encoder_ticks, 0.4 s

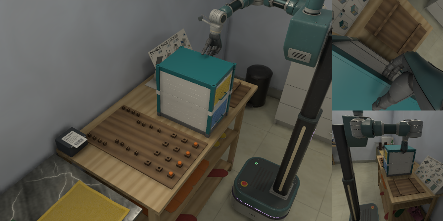R joints 93 17 -99 94 94 -73 167, 502 120 1128, 1 71 -70, 0 -70 -71, 57, tips 16 -11 123, 22 62 126, 4 60 125, -10 37 59, -21 37 54. Torso joints 877. Base. Camera -172 1510 2010, 43 -63 -64, -83 -56 0
3103,2241,916,3118,3114,1216,3944,57,16,-11,123,22,62,126,4,60,125,-10,37,59,-21,37,54,877,0,0,2048

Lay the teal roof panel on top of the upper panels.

3097,2254,913,3126,3109,1220,3940,62,16,-11,123,22,62,126,1,68,126,-10,38,59,-20,37,55,876,0,0,2048
